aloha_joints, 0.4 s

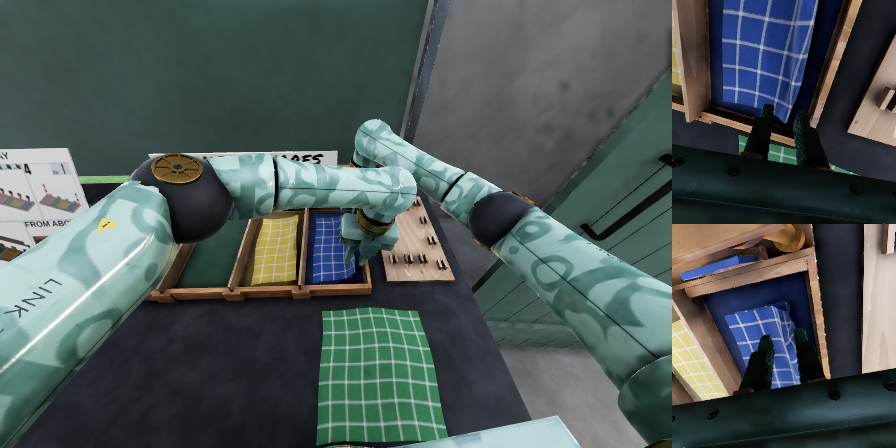R joints 78 16 -62 58 103 -107 76, 629 -114 874, 3 20 -98, -11 -97 -21, 23. L joints 102 -18 -111 63 129 -101 102, 462 -97 871, 3 22 -98, -13 -97 -22, 23. Torso joints 280. Base. Head -8 47. Camera 169 -12 1315, 68 -9 -73, -14 -99 0
[1.776, -0.307, -1.935, 1.093, 2.252, -1.764, 1.784, 0.21, 1.370, 0.275, -1.080, 1.012, 1.804, -1.866, 1.334, 0.21, 0.280, 0.000, 0.000, 0.000, -0.139, 0.819]

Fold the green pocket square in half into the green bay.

[1.873, -0.201, -1.850, 1.258, 2.291, -1.739, 1.817, 0.27, 1.473, 0.266, -1.133, 1.066, 1.908, -2.037, 1.519, 0.27, 0.280, 0.000, 0.000, 0.000, -0.141, 0.819]
